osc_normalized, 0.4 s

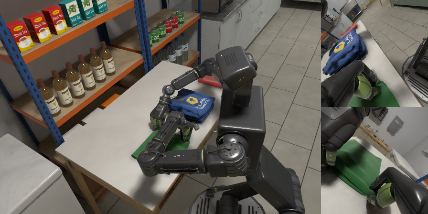R 441 -182 841, 7 20 -98, 32 92 21, 11, tips 15 22 125, 21 48 125, 4 49 126, -13 47 122, -27 49 109. L 268 -129 836, 5 13 -99, 31 94 14, 7, tips 14 -28 125, 21 -49 125, 4 -51 126, -13 -48 122, -27 -49 109. Base. Camera 76 807 1872, 25 -73 -64, -96 -25 -10

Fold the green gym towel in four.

[0.001, 0.000, 0.004, 0.000, 0.000, 0.000, 0.99, 0.018, 0.144, -0.074, -0.012, -0.071, -0.039, 0.005, -0.052, -0.025, 0.000, 0.000, 0.000, 0.000, 0.000, 0.000, 0.004, 0.005, -0.004, 0.000, 0.000, 0.000, 1.00, 0.025, -0.183, -0.098, -0.015, 0.099, -0.054, 0.005, 0.056, -0.034, 0.000, 0.000, 0.000, 0.000, 0.000, 0.000, 0.000, 0.000, 0.000]
